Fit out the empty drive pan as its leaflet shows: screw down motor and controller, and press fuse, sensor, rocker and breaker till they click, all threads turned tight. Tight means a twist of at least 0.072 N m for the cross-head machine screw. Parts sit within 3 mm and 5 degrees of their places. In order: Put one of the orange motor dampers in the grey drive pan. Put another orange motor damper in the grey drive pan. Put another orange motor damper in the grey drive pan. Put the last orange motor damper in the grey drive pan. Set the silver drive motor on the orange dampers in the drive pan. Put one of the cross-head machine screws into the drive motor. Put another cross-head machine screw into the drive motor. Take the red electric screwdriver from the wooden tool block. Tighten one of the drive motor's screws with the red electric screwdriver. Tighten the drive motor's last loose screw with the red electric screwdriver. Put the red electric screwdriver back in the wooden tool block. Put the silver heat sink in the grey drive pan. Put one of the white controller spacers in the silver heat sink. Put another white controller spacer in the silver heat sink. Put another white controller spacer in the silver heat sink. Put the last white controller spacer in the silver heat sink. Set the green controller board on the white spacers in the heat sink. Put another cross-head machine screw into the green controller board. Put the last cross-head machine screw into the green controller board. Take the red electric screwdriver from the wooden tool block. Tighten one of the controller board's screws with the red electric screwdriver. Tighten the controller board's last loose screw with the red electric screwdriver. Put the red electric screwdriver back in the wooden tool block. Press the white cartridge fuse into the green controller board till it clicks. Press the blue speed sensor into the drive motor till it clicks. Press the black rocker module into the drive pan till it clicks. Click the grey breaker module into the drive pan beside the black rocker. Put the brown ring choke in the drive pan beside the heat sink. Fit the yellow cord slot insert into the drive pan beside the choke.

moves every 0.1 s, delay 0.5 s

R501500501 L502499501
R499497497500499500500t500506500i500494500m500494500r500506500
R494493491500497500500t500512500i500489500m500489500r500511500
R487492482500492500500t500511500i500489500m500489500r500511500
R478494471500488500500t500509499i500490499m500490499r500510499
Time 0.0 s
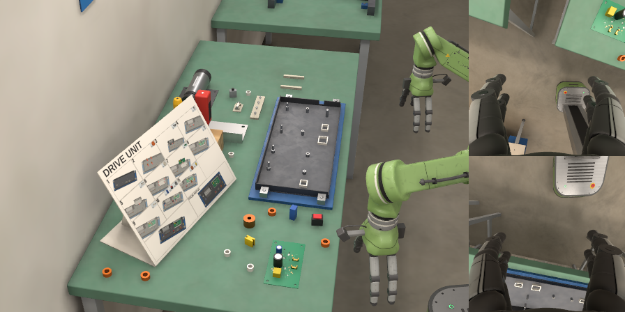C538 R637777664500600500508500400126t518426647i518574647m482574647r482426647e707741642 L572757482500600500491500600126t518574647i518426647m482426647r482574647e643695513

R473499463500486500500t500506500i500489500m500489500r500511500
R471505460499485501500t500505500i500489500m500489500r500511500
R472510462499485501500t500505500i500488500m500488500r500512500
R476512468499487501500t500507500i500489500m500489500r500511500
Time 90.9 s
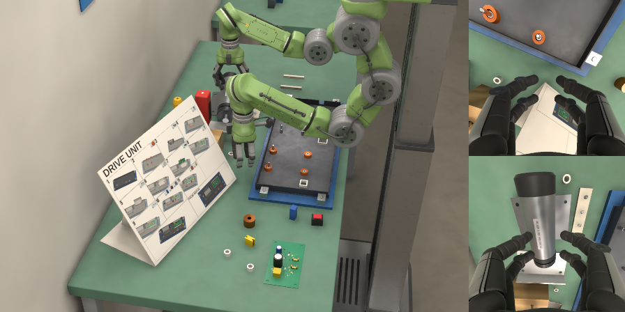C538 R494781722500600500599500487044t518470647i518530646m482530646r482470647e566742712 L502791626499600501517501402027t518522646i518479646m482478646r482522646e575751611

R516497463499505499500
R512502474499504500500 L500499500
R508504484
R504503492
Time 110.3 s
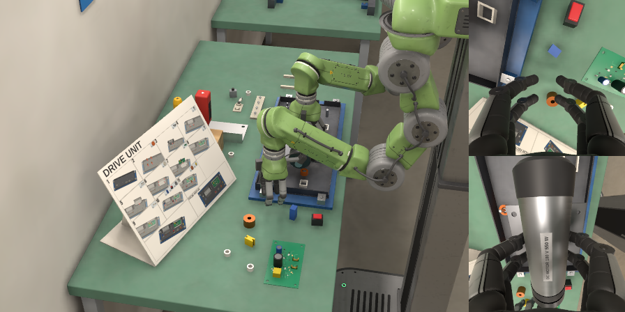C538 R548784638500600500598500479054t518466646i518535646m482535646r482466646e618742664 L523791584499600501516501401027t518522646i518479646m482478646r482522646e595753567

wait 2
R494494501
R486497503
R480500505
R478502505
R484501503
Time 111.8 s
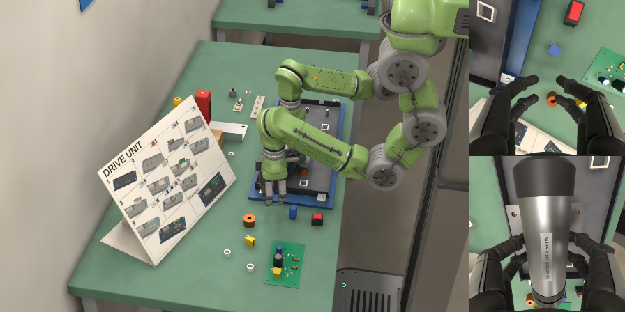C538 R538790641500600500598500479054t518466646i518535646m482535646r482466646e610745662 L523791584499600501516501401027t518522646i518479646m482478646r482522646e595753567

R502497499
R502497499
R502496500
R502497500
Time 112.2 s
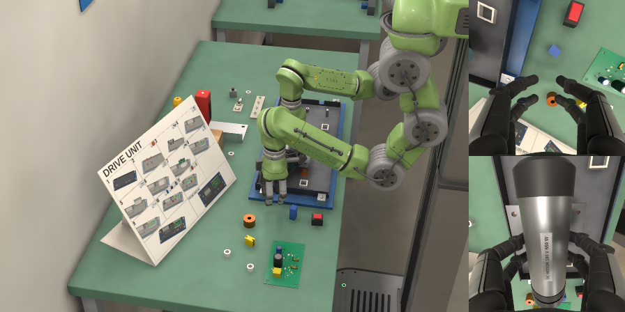C538 R538790641500600500598500479054t518466646i518535646m482535646r482466646e610745662 L523791584499600501516501401027t518522646i518479646m482478646r482522646e595753567

R501497499
R501497499
R501497499
R502497500
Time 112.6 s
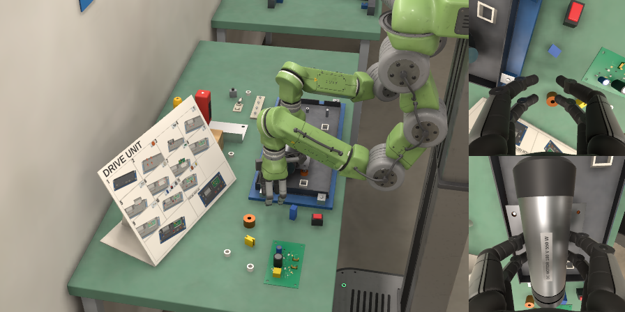C538 R538792641500600500598500479054t518466646i518535646m482535646r482466646e611746662 L523791584499600501516501401027t518522646i518479646m482478646r482522646e595753567

R502496500
R501496499
R501497499
R502498499
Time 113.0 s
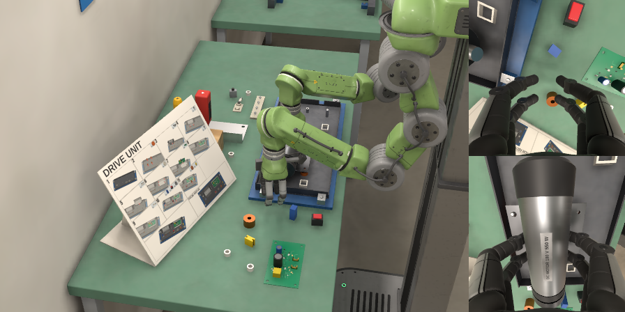C538 R538795641500600500598500479054t518466646i518535646m482535646r482466646e611747662 L523791584499600501516501401027t518522646i518479646m482478646r482522646e595753567

R501491499
hold
R501492499
hold
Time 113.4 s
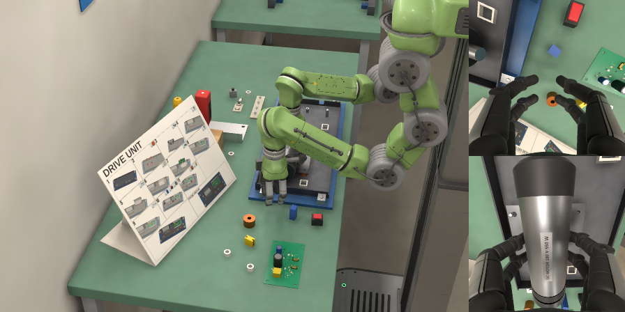C538 R538796641500600499598500479053t518466646i518535646m482535646r482466646e611747662 L523791584499600501516501401027t518522646i518479646m482478646r482522646e595753567

hold
hold
R502500499t500521494i500469491m500469491r500530491
Rt500502500i500497500m500497500r500503500
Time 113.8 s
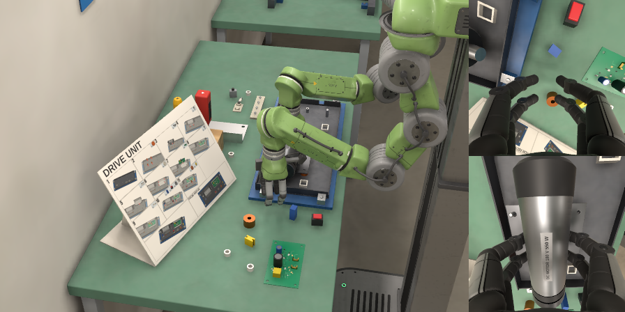C538 R538796641500600500598500479054t518466646i518535646m482535646r482466646e611747662 L522791584499600501516501401027t518522646i518479646m482478646r482522646e595753567

R502499500t500499500i500501500m500501500r500499500
Rt500499500i500501500m500501500r500499500
Rt500499500i500501500m500501500r500499500
R502500500t500498500i500501500m500501500r500498500
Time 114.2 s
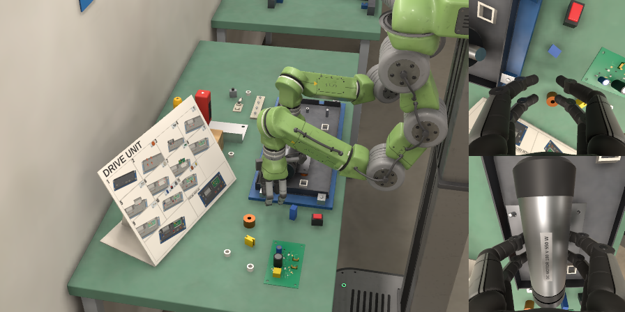C538 R538796641499600499598500479054t518466646i518535646m482535646r482466646e611747662 L523791584499600501516501401027t518522646i518479646m482478646r482522646e595753567

Rt500492500i500507500m500507500r500492500
Rt500493500i500507500m500507500
Ri500505500m500505500
Rr500498500
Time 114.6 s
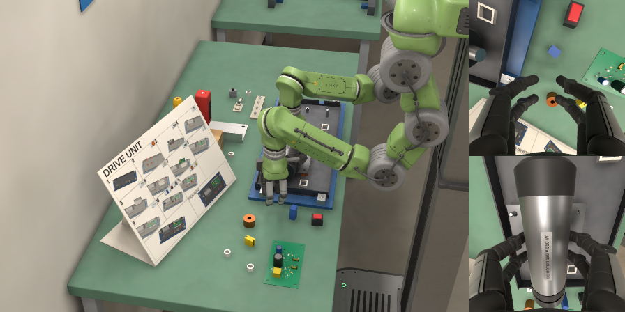C538 R538796641499600500598500479059t518463646i518538647m482539647r482463647e611747662 L523791584499600501516501401027t518522646i518479646m482478646r482522646e595753567

hold
hold
hold
hold
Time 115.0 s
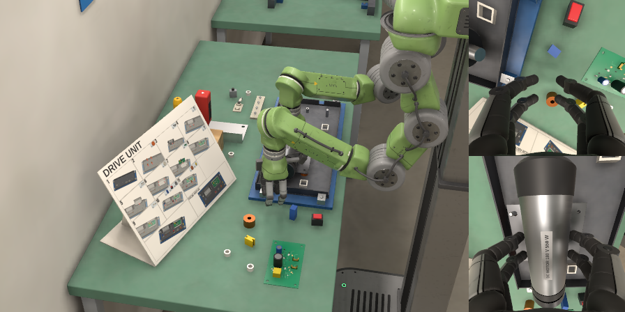C538 R538796641500600500598500479073t518456646i518545647m482545647r482456647e611747662 L523791584499600501516501401027t518522646i518479646m482478646r482522646e595753567

hold
R501499501
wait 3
R502494500
R502489500
R501483500
R500477499
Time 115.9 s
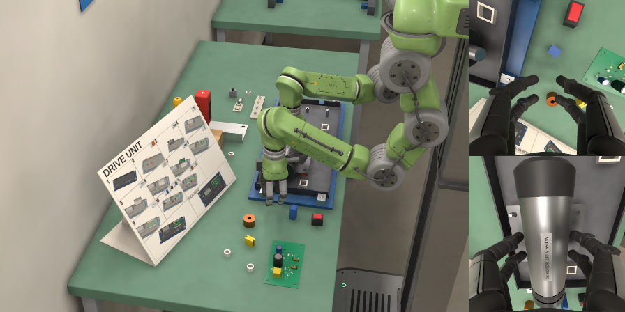C538 R538796641500600500598500479073t518456646i518545647m482545647r482456647e611747662 L523791584499600501516501401027t518522646i518479646m482478646r482522646e595753567

R501474499
R501475500
R501483500
hold
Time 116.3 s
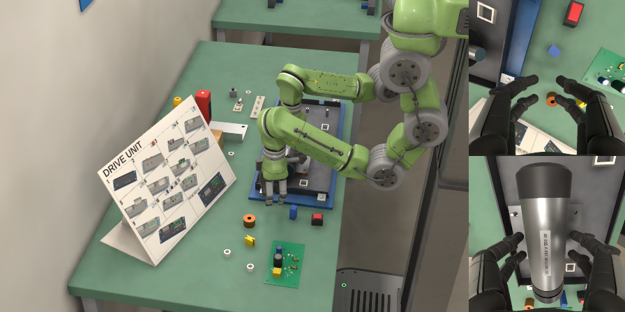C538 R538792641500600500598500479073t518456646i518545647m482545647r482456647e611746662 L523791584499600501516501401027t518522646i518479646m482478646r482522646e595753567

hold
hold
hold
Rt500495501i500504501m500504501r500495501
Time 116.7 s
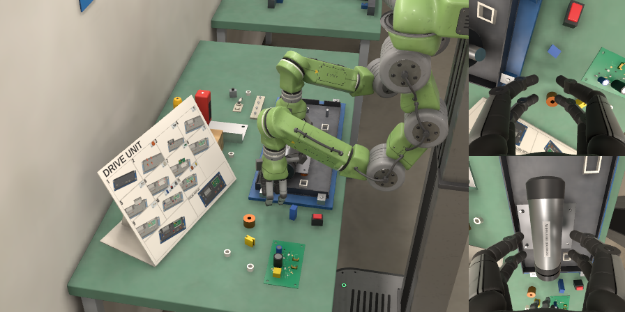C538 R538782641499600500598501479073t518456646i518545647m482545647r482456647e609741662 L523791584499600501516501401027t518522646i518479646m482478646r482522646e595753567

Rt500486503i500514502m500514502r500486502
Rt500478502i500523501m500523501r500477501
Rt500480500i500524499m500524499r500476499
Rt500483497
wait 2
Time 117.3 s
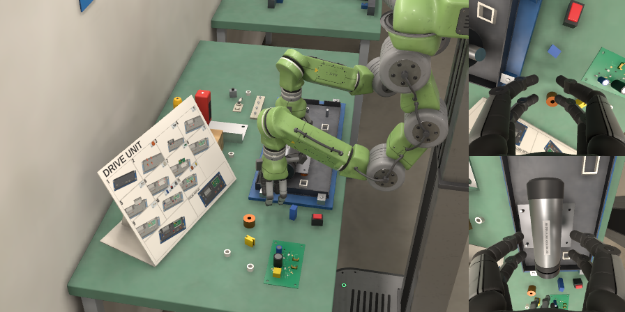C538 R538782641500600500598500479085t518450648i518550648m482550648r482450648e609741662 L523791584499600501516501401027t518522646i518479646m482478646r482522646e595753567

Rt501500500
Rt500507501i500497500m500497500r500503500
R501498502500501500500t500513501i500492500m500492500r500508500
R500497505500502500500t500512500i500489500m500489500r500511500
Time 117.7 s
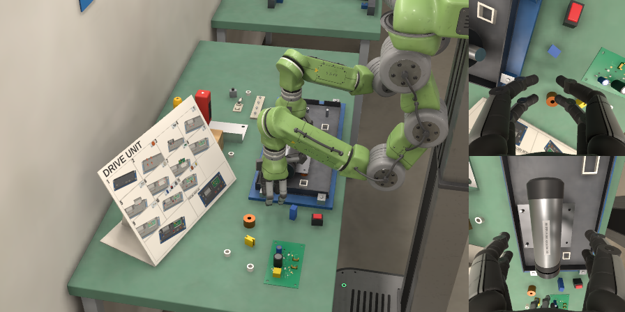C538 R538782641500600500598500479126t518426647i518573647m482574647r482427647e609741662 L523791584499600501516501401027t518522646i518479646m482478646r482522646e595753567

R499497509500503501500t500509499i500490499m500490499r500510499
R498496512500504501500t500506499i500490499m500490499r500510499
R497495516499506500500t500505500i500490500m500489500r500511500
R495495519500507500500t500505500i500488500m500488500r500512500
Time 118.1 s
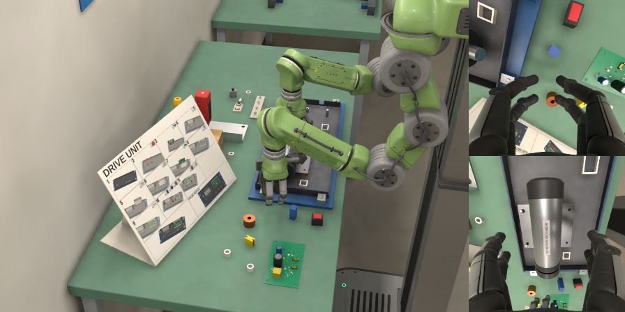C538 R538782641500600500598500479122t518432647i518570647m482570647r482430647e609741662 L523791584499600501516501401027t518522646i518479646m482478646r482522646e595753567

R495495522500508501500t500505500i500488500m500488500r500512500
R494495524500508501500t500507500i500489497m500489496r500512496
R493496525501508500500t500508500i500488490m500488490r500512490e495493502
R493497525501509499500t500508500i500487485m500487485r500513485e494491502 Le501499500
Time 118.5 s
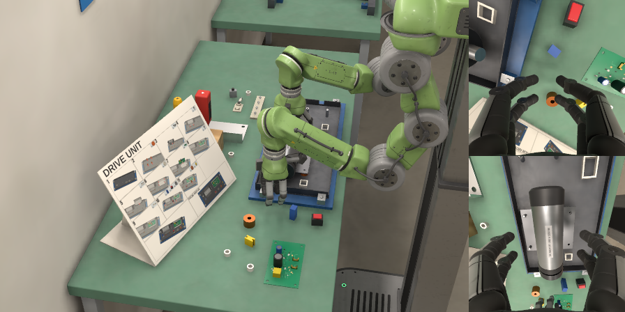C538 R537780647499600499596500473098t518443647i518556647m482556647r482444647e609741662 L523791584499600501516501401027t518522646i518479646m482478646r482522646e595753567

R494498525501509499500t500508496i500489488m500489488r500511488
R494498525501509500500t500509492i500490493m500489493r500510493
R493499525501509500500t500509489i500490498m500490498r500510498
R494501525501510500500t500512488i500490499m500489500r500511500
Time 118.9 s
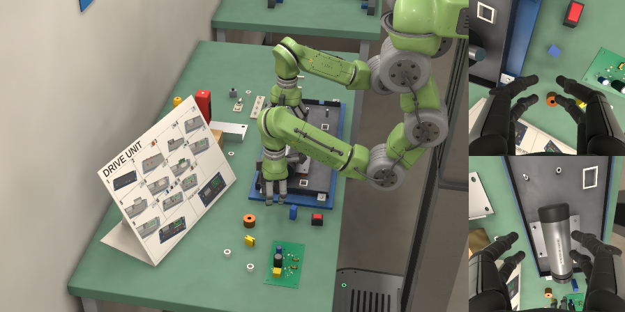C538 R534779655499600499593501463078t518449647i518543645m482543645r482458645e607739663 L523791584499600501516501401027t518522646i518479646m482478646r482522646e595753567

R494501525501510499500t500510492i500489500m500489500r500511500
R494502525501511499500t500508496i500495500m500495500r500505500
R494503526501511500500t500507499i500495500m500496500r500504500
R495504526501511500500t500509500m500498500r500502500
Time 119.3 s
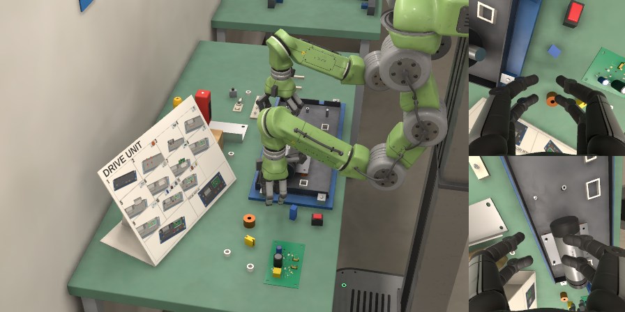C538 R530778667500600500587500450051t518461641i518528631m482528631r482472631e604737664 L523791584499600501516501401027t518522646i518479646m482478646r482522646e595753567

R496505525501512500500t500502498i500496498m500496498r500504498
R496506524501512500500t500508495i500486492m500486492r500514492
R496506524501512500500t500504500i500499500m500499500r500501500
R496507525500513500500t500505501i500503502m500503502r500497502
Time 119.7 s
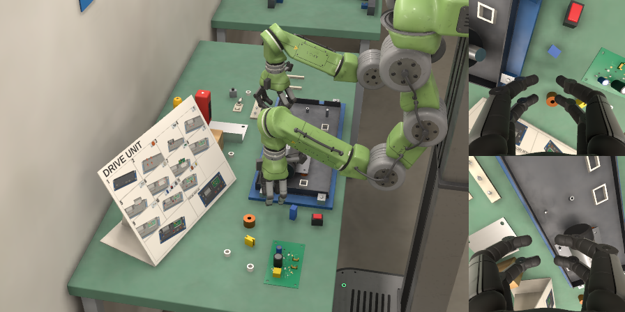C538 R527779678501600500578499437029t518473631i518518631m482517631r482483631e599738666 L523791584499600501516501401027t518522646i518479646m482478646r482522646e595753567

R497509525500513500500t500502502m500507504r500493504
R497509524501513500500
R498509524501513501500
R498510523500512501500
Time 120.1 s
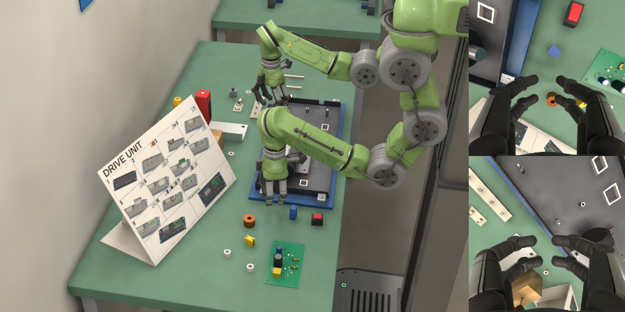C538 R525782690502600500563499423010t518483628i518509627m482508627r482492627e595739669 L523791584499600501516501401027t518522646i518479646m482478646r482522646e595753567

R498511523500511501500
R498511523501511501500
R498512523501511501500
R498512522501510501500
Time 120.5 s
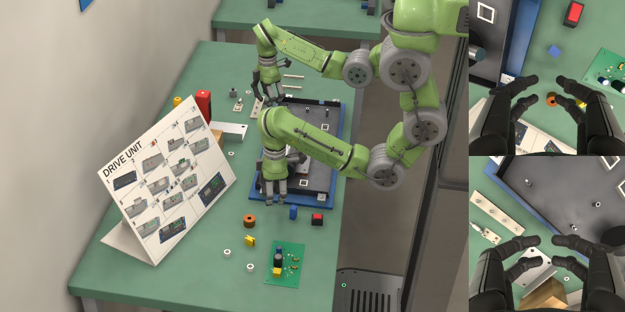C538 R523786700503600500549499413014t518485630i518515630m482515631r482485630e592741673 L523791584499600501516501401027t518522646i518479646m482478646r482522646e595753567

R499511521501509501500
R499510520501508501500
R499508517501506502500
R499507514501505501500
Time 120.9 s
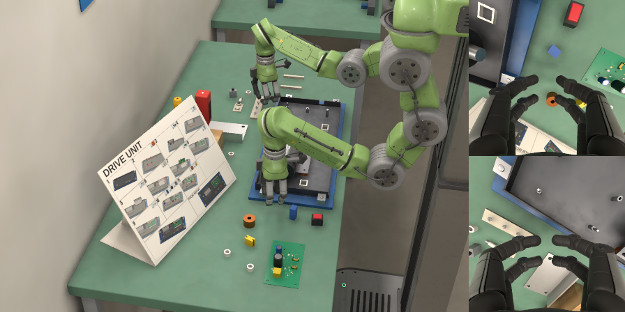C538 R522791710502600499533499406014t518485630i518515630m482515631r482485631e589742677 L523791584499600501516501401027t518522646i518479646m482478646r482522646e595753567

R500506511500503501500
R500504509500502501500
R500502506501502500500
R500501503
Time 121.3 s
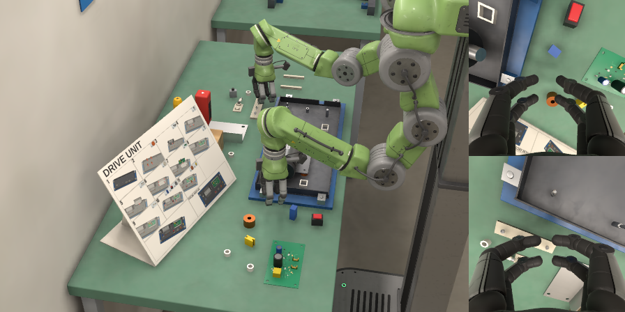C538 R521797720500600500520500402014t518485630i518515630m482515631r482485631e586743681 L523791584499600501516501401027t518522646i518479646m482478646r482522646e595753567

R501500501
hold
hold
hold
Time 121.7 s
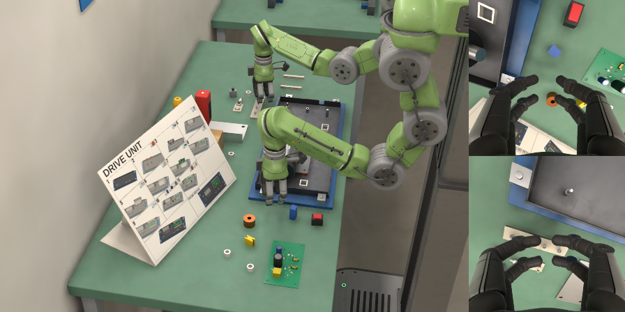C538 R520799724500600500516500401014t518485630i518515630m482515631r482485631e585743683 L523791584499600501516501401027t518522646i518479646m482478646r482522646e595753567

hold
hold
hold
R500499499
hold
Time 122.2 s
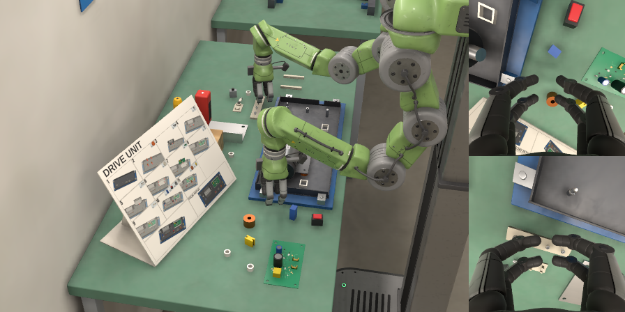C538 R520799725500600500515500401014t518485630i518515630m482515631r482485631e585743683 L523791584499600501516501401027t518522646i518479646m482478646r482522646e595753567

hold
hold
R501499499
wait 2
R501506499
R500512498499501501500
R500516498
R501516499
R501513500
R501508499
R501504499
